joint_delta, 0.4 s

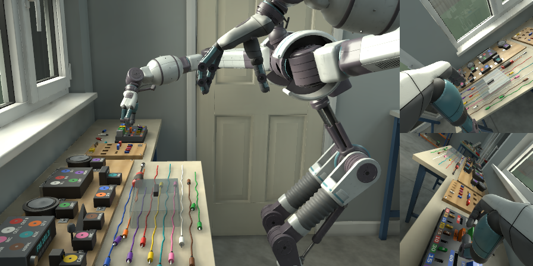R joints 117 56 -98 86 125 -54 -68, 782 -264 65, 8 6 -100, 14 99 7, 10, tips 24 36 134, 26 78 136, 9 55 93. L joints 102 131 -53 128 112 -63 3, 362 582 369, 0 0 -100, -100 0 0, 119, tips 22 14 152, 30 -130 154, 6 -130 154. Torso joints 387. Base. Camera 445 1503 487, 0 -97 -25, -100 0 0

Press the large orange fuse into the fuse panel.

R507462483436539430552493t499504500i501492500m500500500 L500500498501500501500500 T501 B500500500
